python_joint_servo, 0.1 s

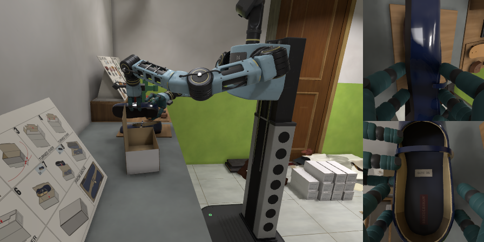R joints 13 47 -35 118 59 -25 154, 511 -72 145, 62 72 -31, -4 -37 -93, 77, tips 19 -47 131, 19 47 131, -19 46 131, -19 -46 131. L joints 68 2 -48 52 74 -87 126, 579 -53 171, -5 -53 -84, -3 -84 54, 35, tips 19 25 130, 19 -26 131, -19 -25 130, -19 26 131. Torso joints 681. Base. Camera 514 993 381, -14 -95 -26, -99 14 4
right.servo_j([0.227, 0.820, -0.606, 2.055, 1.029, -0.444, 2.684])
right.gripper.move(0.077)
right.move_thumb(0.019, -0.047, 0.131)
right.move_index(0.019, 0.047, 0.131)
right.move_middle(-0.019, 0.046, 0.131)
right.move_ring(-0.019, -0.046, 0.131)
left.servo_j([1.187, 0.031, -0.845, 0.899, 1.289, -1.511, 2.198])
left.gripper.move(0.035)
left.move_thumb(0.019, 0.025, 0.130)
left.move_index(0.019, -0.026, 0.131)
left.move_middle(-0.019, -0.025, 0.130)
left.move_ring(-0.019, 0.026, 0.131)
torso.move(0.681)
base.move(0.000, 0.000, 0.000)

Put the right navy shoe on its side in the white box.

right.servo_j([0.152, 0.956, -0.547, 2.144, 1.108, -0.394, 2.683])
right.gripper.move(0.076)
right.move_thumb(0.019, -0.046, 0.131)
right.move_index(0.019, 0.046, 0.131)
right.move_ring(-0.019, -0.047, 0.131)
left.servo_j([1.187, 0.031, -0.845, 0.901, 1.289, -1.511, 2.199])
left.gripper.move(0.020)
left.move_thumb(0.019, 0.017, 0.128)
left.move_index(0.019, -0.010, 0.126)
left.move_middle(-0.019, -0.012, 0.126)
left.move_ring(-0.019, 0.011, 0.126)
